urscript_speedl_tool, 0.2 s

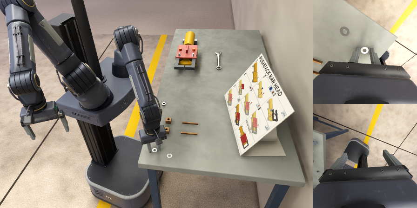R -434 638 613, 0 100 0, -96 0 -26, 110. L -68 880 710, 0 100 0, -97 0 -25, 31. Base. Camera 1712, -4 65 76, 100 7 0

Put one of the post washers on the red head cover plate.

speedl(in_tool([0.000, 0.000, 0.000, 0.00, 0.00, 0.00]), a=5) # right
rq_move(0) # right
speedl(in_tool([0.002, -0.002, 0.000, 0.00, 0.00, -0.22]), a=5) # left
rq_move(184) # left
set_base([0.000, 0.000, 0.00])
